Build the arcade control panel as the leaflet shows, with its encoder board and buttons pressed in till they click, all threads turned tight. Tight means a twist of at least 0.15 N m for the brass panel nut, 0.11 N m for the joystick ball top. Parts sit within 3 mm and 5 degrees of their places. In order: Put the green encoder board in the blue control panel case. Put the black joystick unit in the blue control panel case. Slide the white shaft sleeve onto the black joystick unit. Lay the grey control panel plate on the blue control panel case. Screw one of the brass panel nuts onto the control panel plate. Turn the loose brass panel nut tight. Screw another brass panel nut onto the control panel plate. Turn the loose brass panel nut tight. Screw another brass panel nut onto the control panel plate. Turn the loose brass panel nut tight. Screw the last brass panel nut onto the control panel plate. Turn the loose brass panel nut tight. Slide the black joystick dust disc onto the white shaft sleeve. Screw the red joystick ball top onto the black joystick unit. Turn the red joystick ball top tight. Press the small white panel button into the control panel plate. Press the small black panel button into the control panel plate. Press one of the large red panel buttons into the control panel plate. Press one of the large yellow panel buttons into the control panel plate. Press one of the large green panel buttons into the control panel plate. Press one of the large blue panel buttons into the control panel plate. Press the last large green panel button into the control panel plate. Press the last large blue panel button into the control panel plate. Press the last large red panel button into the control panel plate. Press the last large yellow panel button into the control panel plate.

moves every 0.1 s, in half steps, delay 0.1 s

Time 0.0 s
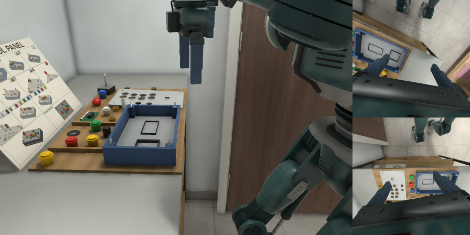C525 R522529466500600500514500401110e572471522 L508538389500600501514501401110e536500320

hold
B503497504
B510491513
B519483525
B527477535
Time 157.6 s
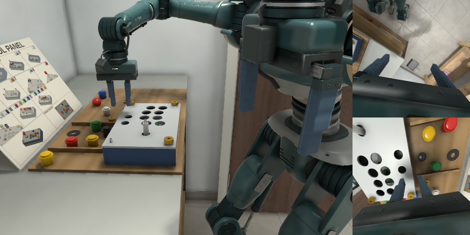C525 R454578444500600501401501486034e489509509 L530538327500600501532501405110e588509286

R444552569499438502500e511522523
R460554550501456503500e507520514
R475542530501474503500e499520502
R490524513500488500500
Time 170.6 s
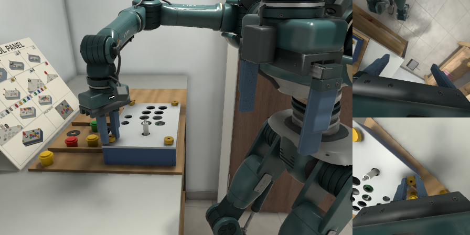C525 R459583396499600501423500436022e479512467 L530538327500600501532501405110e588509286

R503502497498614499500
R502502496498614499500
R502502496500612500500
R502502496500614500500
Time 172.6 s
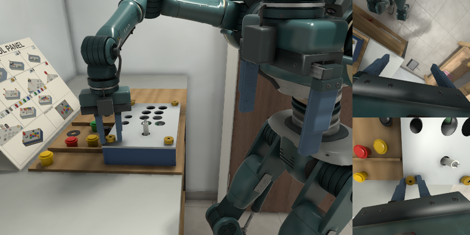C525 R459583396499600500598500518029e480504464 L530538327500600501532501405110e588509286

R497500501500452500500e500500500
R500500500500412500500
R500500500500392500500
R500500500500388500500
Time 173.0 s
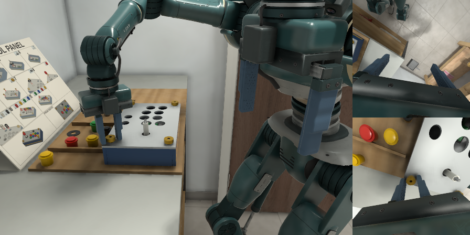C525 R459583396500600501575500567029e480505464 L530538327500600501532501405110e588509286

R500500500500388500500
R500500500500388500500
R499500502500388500500
R499500502499388502500e498506504
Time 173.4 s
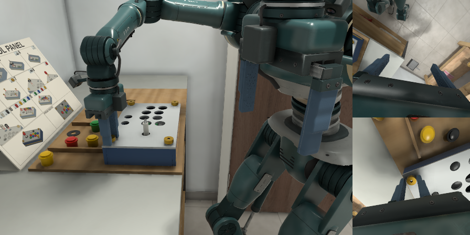C525 R459583396500600501501499600029e479508465 L530538327500600501532501405110e588509286

R500500500500388500500
R500500500500386500500
R500500500500386500500
R500500500500388500500
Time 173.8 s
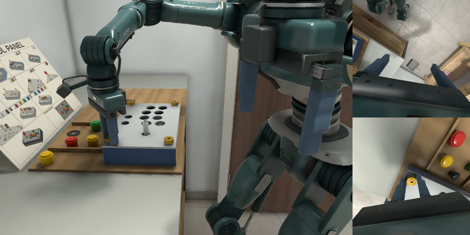C525 R459583396499600501426499567029e479510466 L530538327500600501532501405110e588509286

R500500500500388500500e500500500
R500500500500388500500
R500500500500388500500
R500500500500388500500
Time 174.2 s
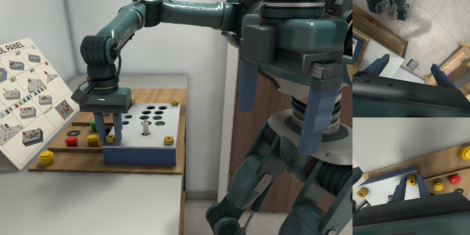C525 R459583396499600501400499490029e479511466 L530538327500600501532501405110e588509286

R500500500500388500500
R500500500498388499500
R500500500500388500500
R500500500500388500500
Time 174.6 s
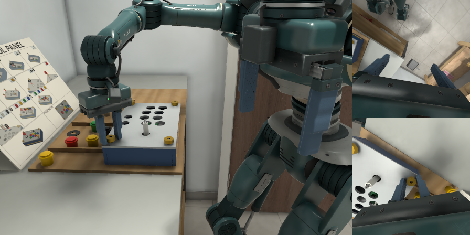C525 R459583396499600500440500420029e479513467 L530538327500600501532501405110e588509286

R500500500500388500500e500500500
R497500501500386500500
R500500500500386500500
R500500500500388500500
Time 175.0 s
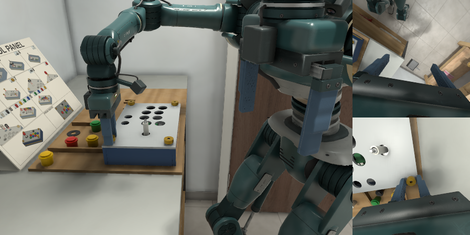C525 R459583396500600500520500402029e479514467 L530538327500600501532501405110e588509286

R500500500500388500500
R500500500500396500500
R500500500500434500500
R500500500500476500500
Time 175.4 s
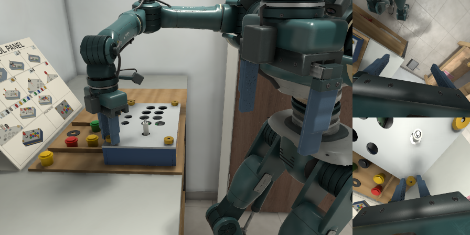C525 R459583396500600500578500438029e479515467 L530538327500600501532501405110e588509286

hold
hold
R500500500500500500484
hold
hold
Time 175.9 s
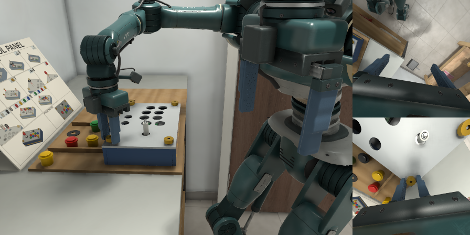C525 R459583396500600500579500439023e479515467 L530538327500600501532501405110e588509286

hold
R501500498500508500500
R501500498500544500500e501492498
R501500498500582500500
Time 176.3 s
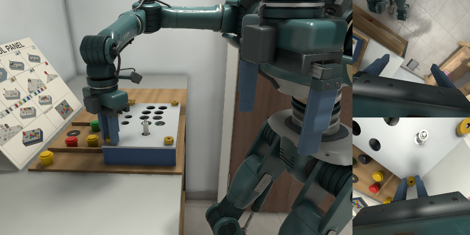C525 R459583396500600500570501429023e479514467 L530538327500600501532501405110e588509286

R501500498500600500500
R503502499500604500500
R503502499500604500500
R503502499501604498500
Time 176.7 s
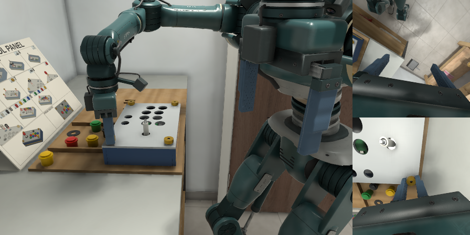C525 R459583396499600500502500400023e479513467 L530538327500600501532501405110e588509286

R503502499501604498500
R501502498500604500500e501492498
R501502498500606500500
R501502498501606498500
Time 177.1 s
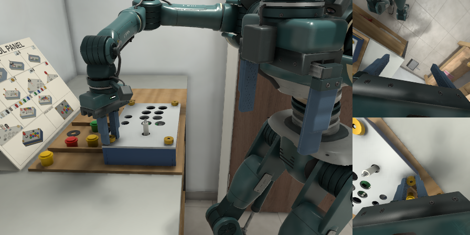C525 R459583396499600501431500427023e479512467 L530538327500600501532501405110e588509286

R501502498501604498500
R501502498500604500500
R501502498500604500500e502488496
R501502498500604500500
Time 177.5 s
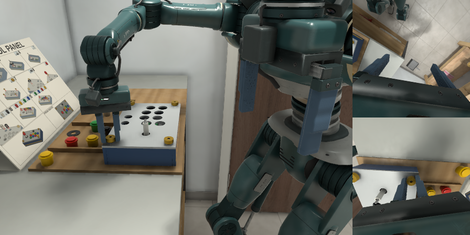C525 R459583396499600501400499496023e479511466 L530538327500600501532501405110e588509286

R501502498498606499500
R501502498498604499500
R501502498500604500500
R501502498501604498500
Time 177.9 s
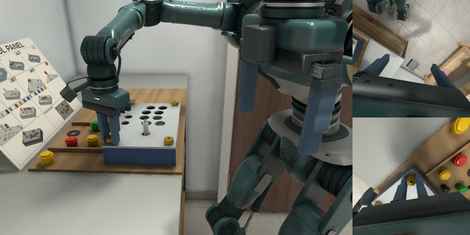C525 R459583396499600501426499567023e479509466 L530538327500600501532501405110e588509286

R501502498499606497500
R501502498498604499500
R501502498500604500500e503486495
R501502498500606500500
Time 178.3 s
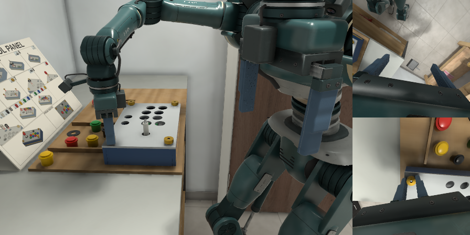C525 R459583396499600501494499600023e480507465 L530538327500600501532501405110e588509286

R501502498500606500500
R501502498500604500500
R501502498500604500500
R501502498500604500500
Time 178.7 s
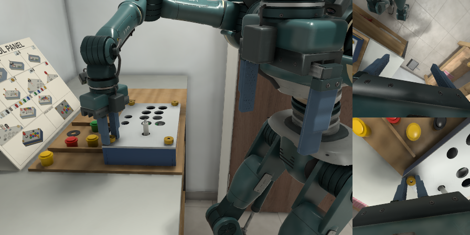C525 R459583396499600501567500575023e480505465 L530538327500600501532501405110e588509286

R501502498500604500500
R501502498500598500510
R501502498500562500506
R500502500500514500500
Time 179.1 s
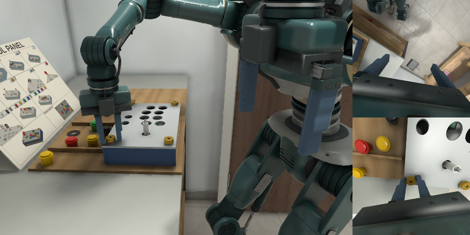C525 R459583396499600501598500519033e480504464 L530538327500600501532501405110e588509286

R500500500500456500500
R499500502500412500500
R499500502500392500500
R500500500500388500500e499506506
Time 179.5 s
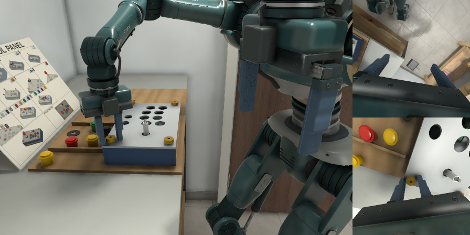C525 R459583396500600501575500566029e480506465 L530538327500600501532501405110e588509286

R500500500500388500500
R500500500500388500500
R500500500500388500500
R500500500498388499500
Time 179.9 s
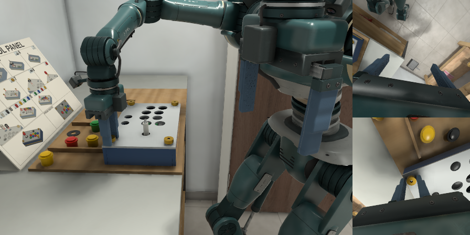C525 R459583396500600501501499600029e479508465 L530538327500600501532501405110e588509286

R500500500498386499500
R499500502499388502500e499502502
R500500500499388502500
R500500500500388500500
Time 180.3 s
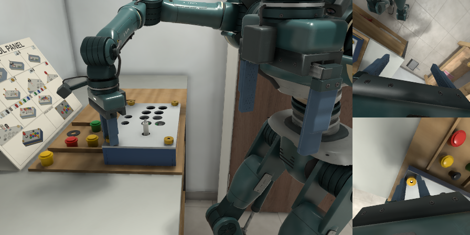C525 R459583396500600500427500568029e479509466 L530538327500600501532501405110e588509286

R500500500500388500500
R500500500500388500500
R500500500500386500500
R500500500500386500500
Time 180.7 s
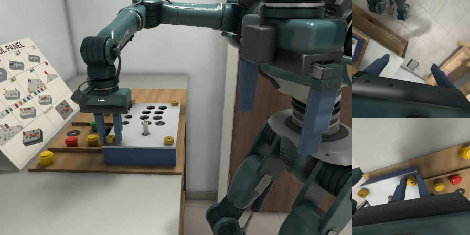C525 R459583396500600501400500491029e479512466 L530538327500600501532501405110e588509286

R500500500499388502500e500500504
R500500500500388500500
R498500499500388500500
R498500499500386500500
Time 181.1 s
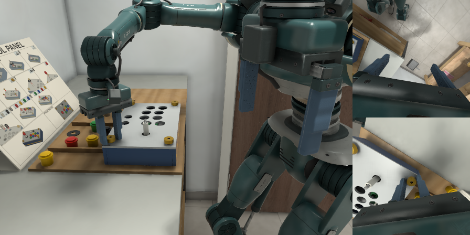C525 R459583396499600501440500420029e479513466 L530538327500600501532501405110e588509286

R499500502500388500500
R502500501500388500500
R500500500500388500500e500502500
R500500500500388500500
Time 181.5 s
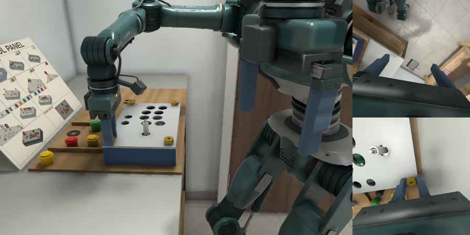C525 R459583396500600501520501402029e479514467 L530538327500600501532501405110e588509286

R500500500500388500500
R500500500500396500500
R500500500500434500500
R500500500500476500500
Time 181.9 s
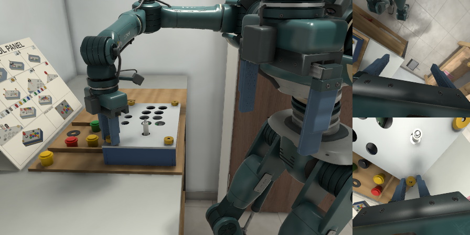C525 R459583396500600500578501437029e479515467 L530538327500600501532501405110e588509286

hold
R500500500500500500500
R500500500500500500484
hold
hold
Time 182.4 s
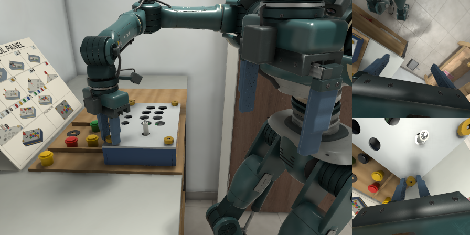C525 R459583396499600501579501439024e479515467 L530538327500600501532501405110e588509286

hold
R501500498500508500500
R501500498500546500500
R503500499500588500500e501490498
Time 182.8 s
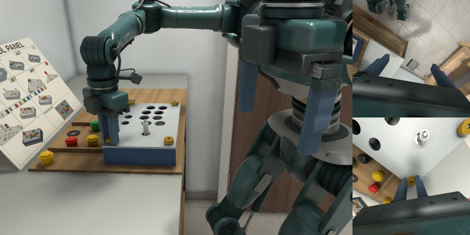C525 R459583396499600501575501434022e479515467 L530538327500600501532501405110e588509286

R503500499500608500500
R503500499500612500500
R503500499500612500500
R503500499498612499500
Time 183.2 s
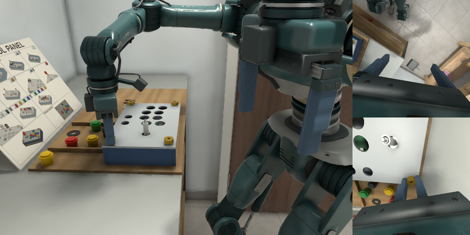C525 R459583396499600501506501400021e479513467 L530538327500600501532501405110e588509286

R503500499498614499500
R503500499499614497500
R503500499499612497500e501490498
R503500497500612500500
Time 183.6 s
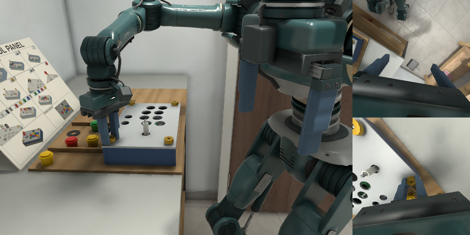C525 R459583396500600501430500429021e479512467 L530538327500600501532501405110e588509286

R502500496500614500500
R502500496500614500500
R502500496498612499500
R502500496498612499500
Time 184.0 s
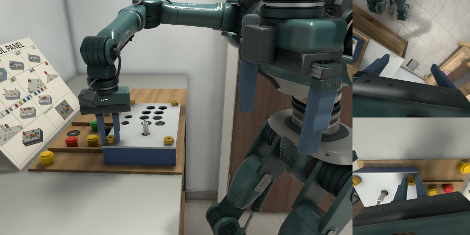C525 R459583396499600501400499505021e479511466 L530538327500600501532501405110e588509286

R501500498498612499500
R501500498500612500500
R501500498500612500500e503486495
R501500498498614499500
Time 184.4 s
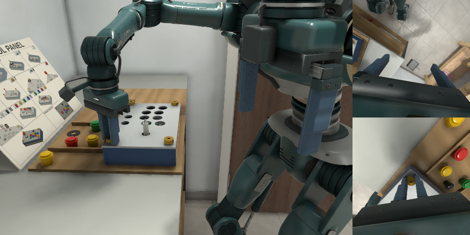C525 R459583396499600501436499577021e479509466 L530538327500600501532501405110e588509286

R501500498498614499500
R501500498500612500500
R501500498500612500500
R501500498498612499500
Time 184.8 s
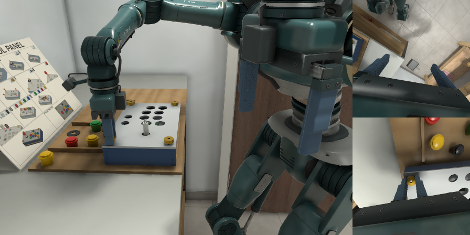C525 R459583396499600501515500599021e480507465 L530538327500600501532501405110e588509286

R501500498498612499500
R501500498500612500500
R501500498500614500500e503484493
R501500498498606499510
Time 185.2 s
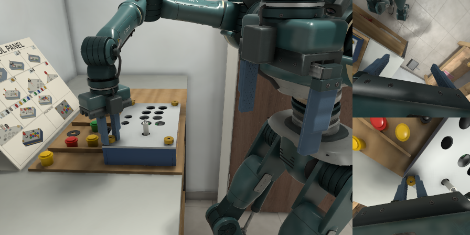C525 R459583396499600501583500555021e480505464 L530538327500600501532501405110e588509286

R501500498498566499508
R500500500500524500500
R499500502
R499500502500492500500
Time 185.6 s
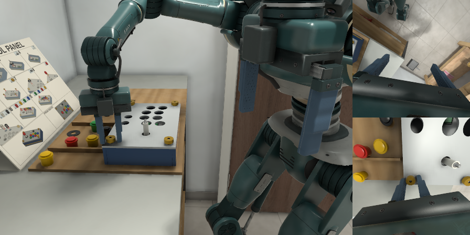C525 R459583396499600500598501518029e480504464 L530538327500600501532501405110e588509286

R500500500500452500500
R500500500500412500500
R500500500500392500500
R500500500500388500500
